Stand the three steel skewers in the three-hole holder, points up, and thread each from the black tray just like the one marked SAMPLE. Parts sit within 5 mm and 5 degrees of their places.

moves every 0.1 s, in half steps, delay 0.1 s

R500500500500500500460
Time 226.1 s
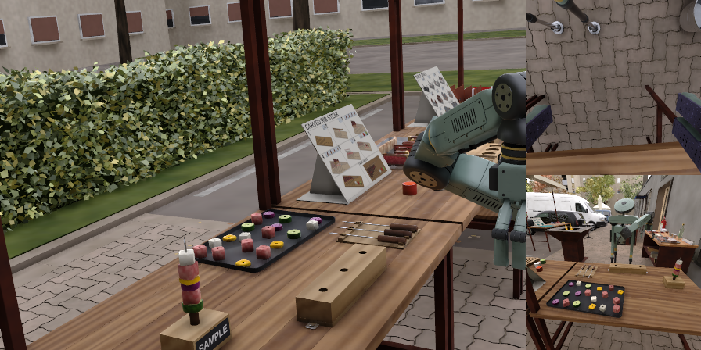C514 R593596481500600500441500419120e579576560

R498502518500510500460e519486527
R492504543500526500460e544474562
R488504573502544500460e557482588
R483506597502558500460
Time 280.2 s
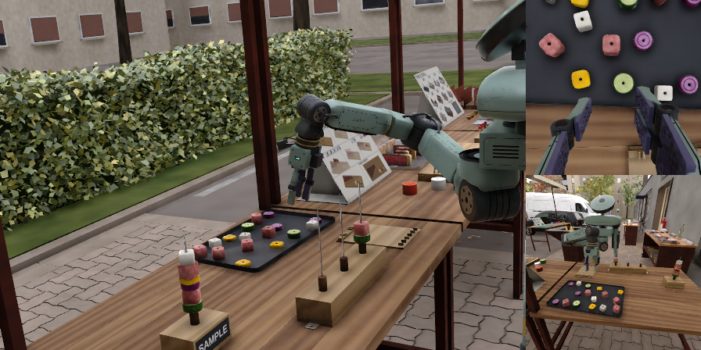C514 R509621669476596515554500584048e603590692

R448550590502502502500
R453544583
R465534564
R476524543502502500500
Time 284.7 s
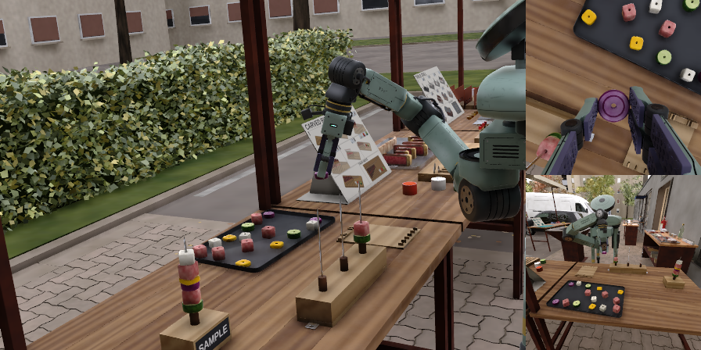C514 R531590630471595505513499599034e604574686

R553454408498480500500
R551468408498480500500
R551484408498482500500e475474476
R548498414498484498500
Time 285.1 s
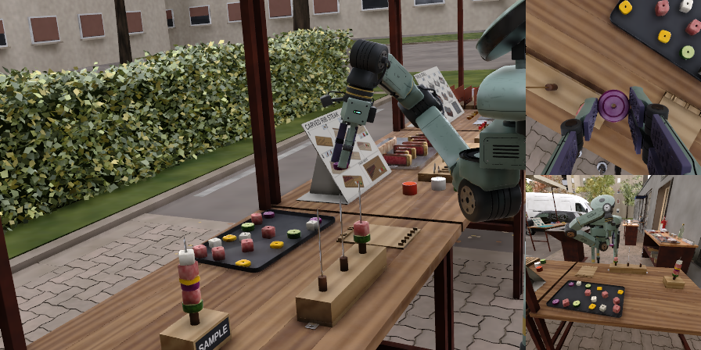C514 R542583612470595500499499600034e600566681

R537506432498488498500
R526508453498492498500
R513504478498496500500
hold
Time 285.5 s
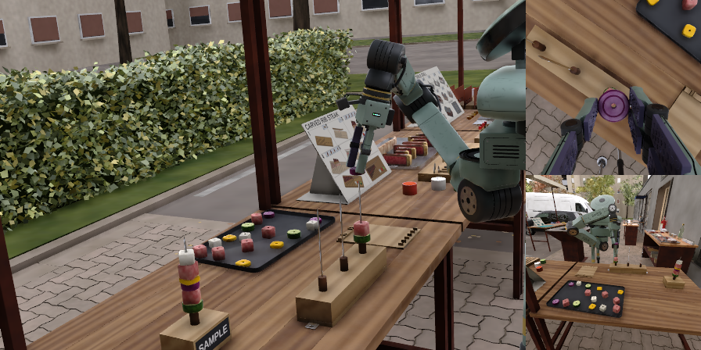C514 R548584602471596498493500600034e598563679

hold
hold
R498512498
R498526498
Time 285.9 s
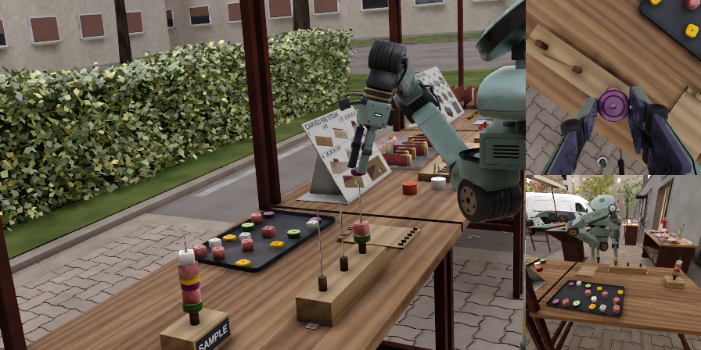C514 R548585601471596498493500600034e598564679

R500532500
R500536500
R500556500
R500580500
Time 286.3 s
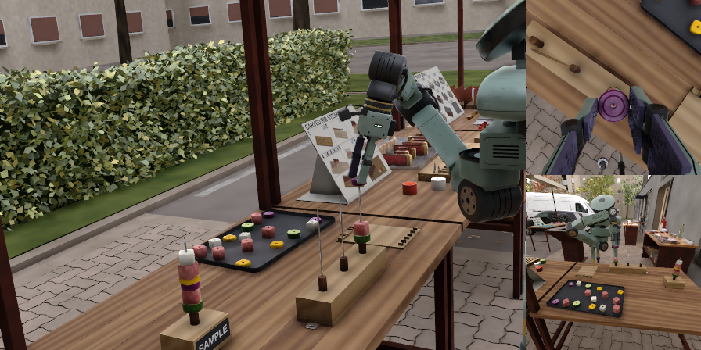C514 R548592601471596498493500600034e598565680

R500590502e497540522
R502586500
R502566500
R502544500500498500514
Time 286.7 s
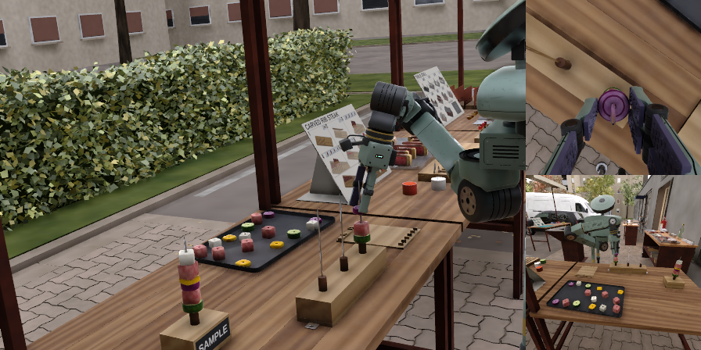C514 R548609601471596498493500600034e597572684

R500522500
R500508500500500500500
hold
hold
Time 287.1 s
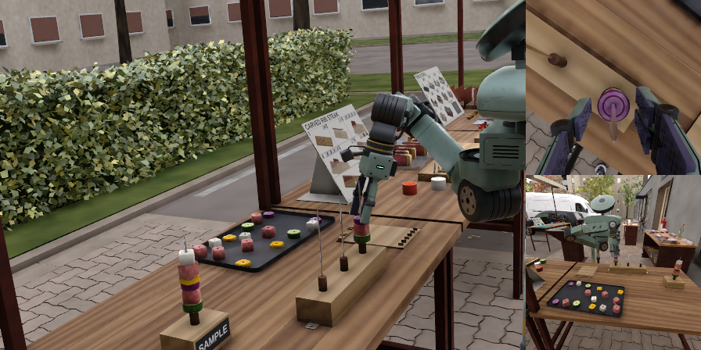C514 R548614601471596498492500600049e597574685

hold
R498472500
R500442500
R500414498
R496400501
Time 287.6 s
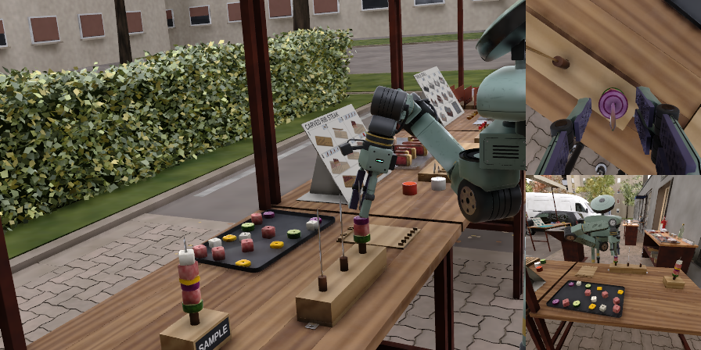C514 R548606601471596498492500600049e598571683

R477406507500494498500e485474480
R455432516500488498497e472492486
R430484525500482498500e462518497
R415532531502480498500e461540507
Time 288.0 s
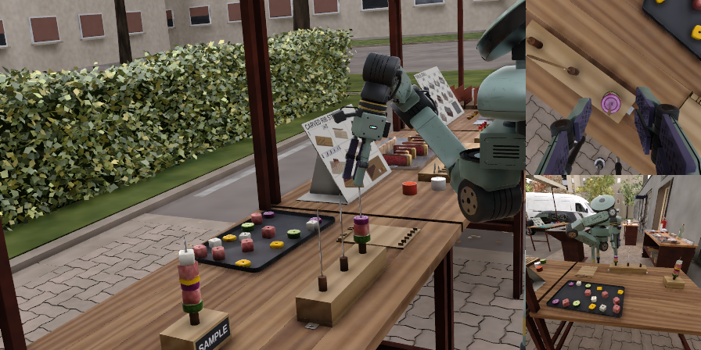C514 R544590603472596496488500599047e595567680

R409558532502478498500
R407564532502478498500
R407564532502478498500
R409562532502478498500
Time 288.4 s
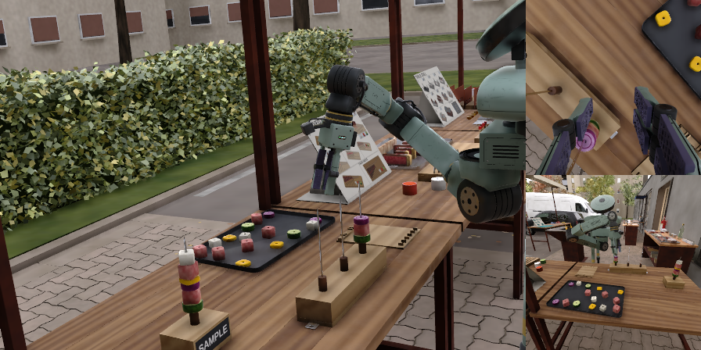C514 R526599609475597493473500596046e587577682

R407562534502478500500
R409562534502478500500
R407564534502476498500
R407564532500476498500
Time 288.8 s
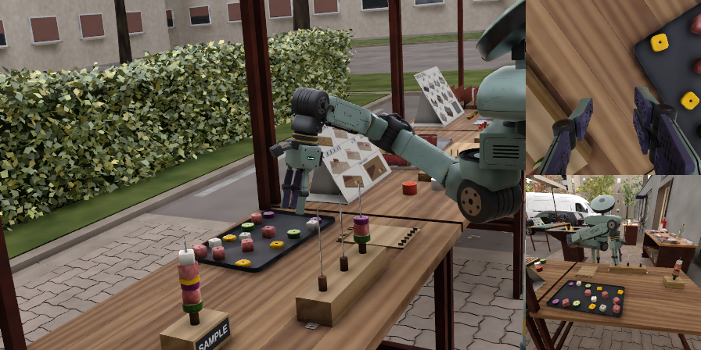C514 R505613617479597490457500590046e577588681

R405564532500478498500
R409562532502478500500
R413558531502478500500e457536476
R419556530502480500500e457536474
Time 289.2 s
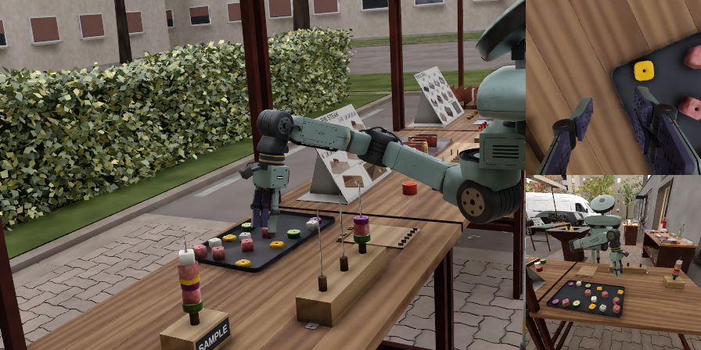C514 R488623622482598487444501583046e570594678

R439544522502486500500
R458532515502490500500
R477514507
R492506503502498502500
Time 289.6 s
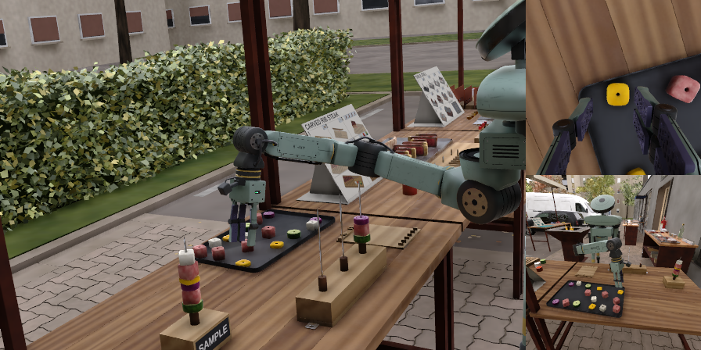C514 R475632627485598486435501576046e562599673

hold
hold
R500518500
R500538500
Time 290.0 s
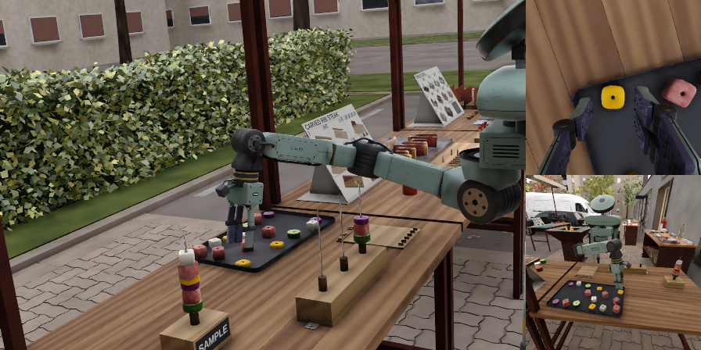C514 R474633627484598486434500575046e562599672

R500550500
R500550500
R502540500
R500526500500502500500
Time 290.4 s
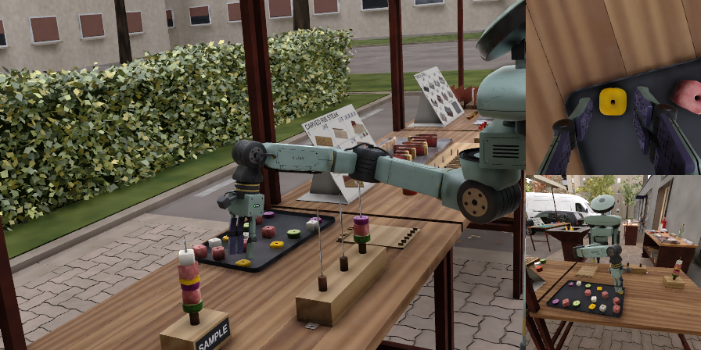C514 R474643627484598487434500575046e563605674

R500514502
R500506500
hold
R500498500500500500460
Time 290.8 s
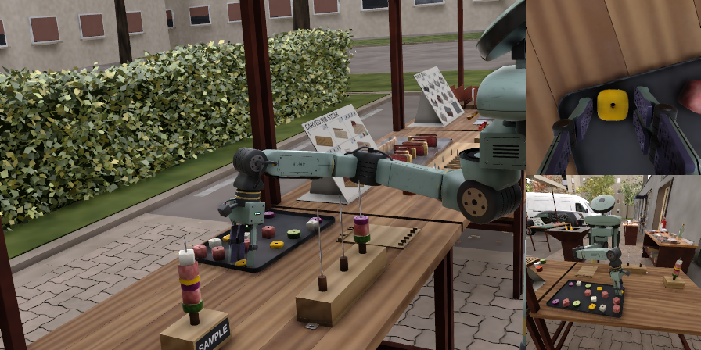C514 R474646628484598487435500576046e563606674

R500500500500500500460
R500500500500500500460
R500500500500500500461
hold
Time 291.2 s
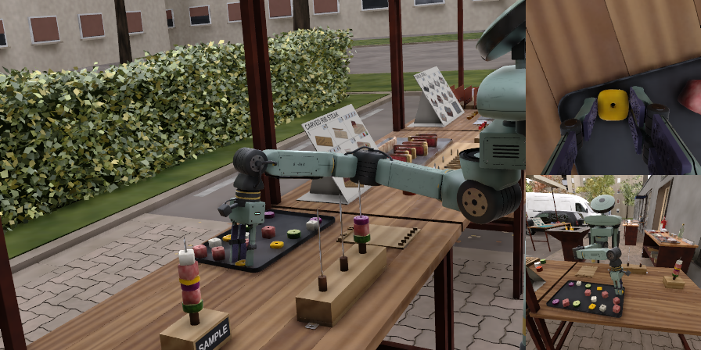C514 R474646627484598487435500576034e563606674

hold
hold
hold
hold
